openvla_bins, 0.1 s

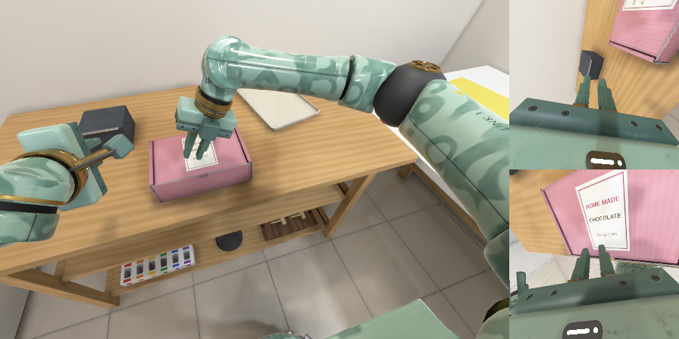R -139 -38 487, -44 67 60, 85 9 53, 18. L -285 -36 382, -28 -33 90, 14 92 38, 15. Base. Camera 465, 0 -63 -78

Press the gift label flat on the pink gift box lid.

129 125 125 128 128 128 41 128 128 128 128 128 128 35 128 128 128
